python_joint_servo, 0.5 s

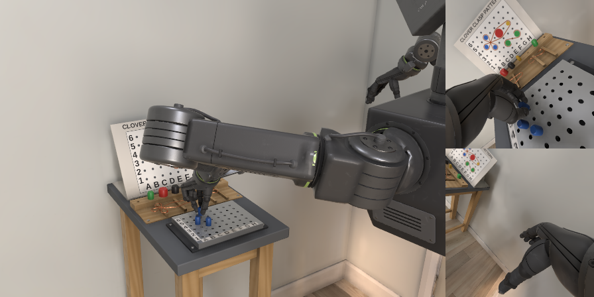R joints -60 78 87 125 85 -81 24, 388 -416 1033, 0 0 -100, 100 0 0, 81, tips 13 -10 103, 18 89 104, 3 90 105, -11 90 102, -24 88 86. L joints 103 44 -125 110 48 -47 78, 541 159 827, 0 0 -100, -98 17 0, 6, tips 13 -30 104, 21 -48 105, 5 -49 105, -8 -35 47, -18 -35 43. Torso joints 643. Base. Camera -249 802 1378, 69 -63 -35, -67 -74 1
right.servo_j([-1.044, 1.362, 1.512, 2.186, 1.490, -1.414, 0.412])
right.gripper.move(0.081)
right.move_thumb(0.013, -0.010, 0.103)
right.move_index(0.018, 0.089, 0.104)
right.move_middle(0.003, 0.090, 0.105)
right.move_ring(-0.011, 0.090, 0.102)
right.move_little(-0.024, 0.088, 0.086)
left.servo_j([1.796, 0.771, -2.183, 1.927, 0.845, -0.814, 1.368])
left.gripper.move(0.006)
left.move_thumb(0.013, -0.030, 0.104)
left.move_index(0.021, -0.048, 0.105)
left.move_middle(0.005, -0.049, 0.105)
left.move_ring(-0.008, -0.035, 0.047)
left.move_little(-0.018, -0.035, 0.043)
torso.move(0.643)
base.move(0.000, 0.000, 0.000)

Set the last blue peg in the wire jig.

left.servo_j([1.765, 0.765, -2.180, 1.915, 0.812, -0.808, 1.386])
left.gripper.move(0.000)
left.move_thumb(0.015, -0.041, 0.100)
left.move_index(0.019, -0.043, 0.104)
left.move_middle(0.005, -0.043, 0.102)
left.move_ring(-0.009, -0.035, 0.047)
left.move_little(-0.018, -0.035, 0.042)
